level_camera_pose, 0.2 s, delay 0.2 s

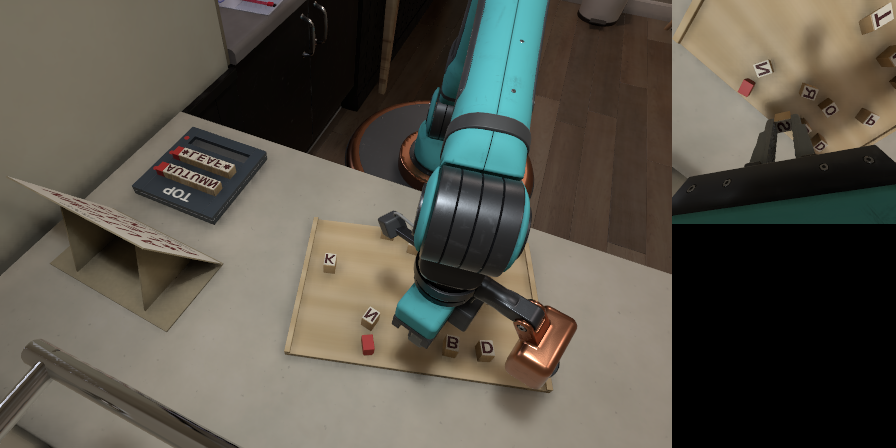R 121 513 231, 0 100 0, 63 0 77, 21. Camera 1363, 1 79 61, 100 -2 0
R530628308500600500563500577021

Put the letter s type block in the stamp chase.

R512626330500600500599500517000
